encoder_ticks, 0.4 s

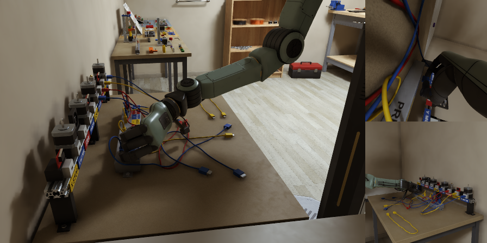R joints -67 17 61 79 -25 -157, 292 681 49, 55 74 -39, -78 62 8, 4, tips 21 39 128, 24 71 131, 8 54 76, -13 52 67. Torso joints 717. Base. Camera -262 1023 434, 62 -65 -43, -73 -69 -1
1286,2240,2745,2944,1768,263,4,21,39,128,24,71,131,8,54,76,-13,52,67,717,0,0,2048

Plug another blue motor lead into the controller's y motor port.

1282,2248,2717,2982,1774,222,0,27,61,117,29,50,117,8,54,76,-13,52,67,717,0,0,2048
